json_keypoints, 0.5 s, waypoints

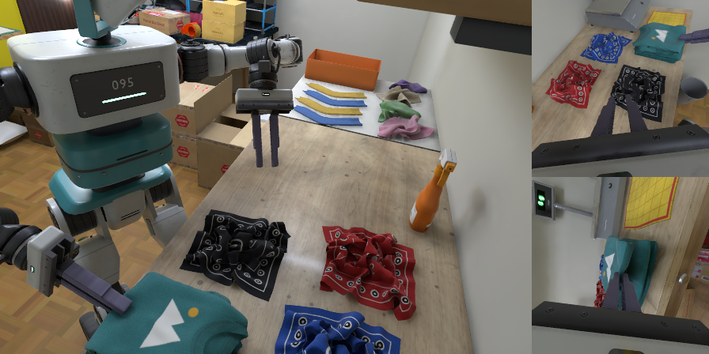R 502 -199 932, 82 44 -37, -31 -19 -93, 7. L 426 196 1034, 54 -34 -77, -53 -85 0, 24. Base. Camera 887 -285 1466, -56 59 -58, 68 73 9
{"right": {"points": [403.0, -251.6, 976.3, 505.8, -196.8, 944.7, 497.5, -201.9, 920.0]}, "left": {"points": [360.7, 236.7, 1125.7, 414.2, 177.0, 1033.7, 437.9, 214.5, 1033.8]}, "base": [0.0, 0.0, 0.000]}

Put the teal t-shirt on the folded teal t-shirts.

{"right": {"points": [385.2, -257.1, 972.1, 488.9, -202.9, 942.0, 480.5, -208.0, 916.3]}, "left": {"points": [360.6, 236.7, 1125.5, 414.0, 177.1, 1033.4, 437.7, 214.6, 1033.5]}, "base": [-0.1, 0.0, 0.000]}
